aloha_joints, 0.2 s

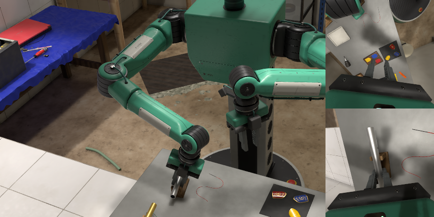R joints 90 8 -103 84 -97 95 -113, 592 -9 36, 6 -34 -94, -16 93 -34, 17. L joints 104 45 -87 102 -81 104 -70, 575 236 261, 2 8 -100, -79 61 4, 27. Torso joints 565. Camera 1620 599 1210, -69 -42 -59, -45 89 -11
[1.813, 0.780, -1.511, 1.776, -1.417, 1.818, -1.221, 0.25, 1.565, 0.137, -1.800, 1.467, -1.696, 1.658, -1.976, 0.16, 0.565]

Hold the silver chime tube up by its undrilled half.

[1.813, 0.780, -1.511, 1.775, -1.417, 1.818, -1.222, 0.25, 1.565, 0.138, -1.800, 1.466, -1.697, 1.657, -1.976, 0.00, 0.565]
